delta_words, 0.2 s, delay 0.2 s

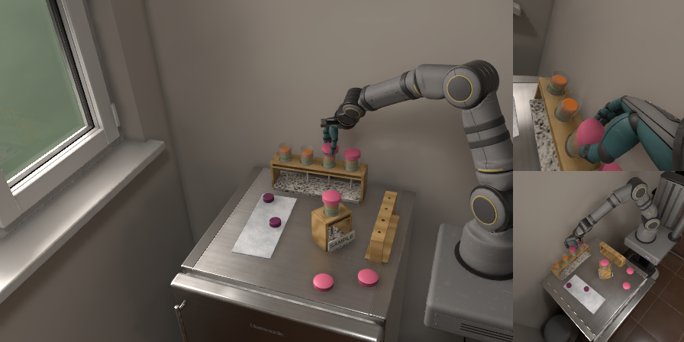R 159 741 1232, -16 99 -3, -13 0 99, 42, tips 13 11 104, 18 65 105, 3 66 105. Base. Camera 906, -5 55 83, 100 8 0

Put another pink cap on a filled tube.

R left 3 down 8 tipaway 1 tipright 7 close 15t501522495i499485497m501490498 B500500500
